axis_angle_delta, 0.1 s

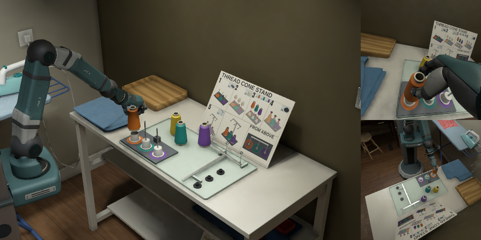R 562 185 160, 9 41 -91, 98 -21 0, 37, tips 15 20 124, 24 71 126, 7 71 126. Base. Camera -206 -1654 1274, 41 76 -50, 87 -49 -1

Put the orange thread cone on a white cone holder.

position: 0.0 -0.1 -3.7; rotation: -0.44 -0.28 -0.85 0.1; gripper: 2.2; thumb: 0.3 2.7 -0.8; index: -0.2 -1.5 -0.4; middle: 0.0 -1.4 -0.4
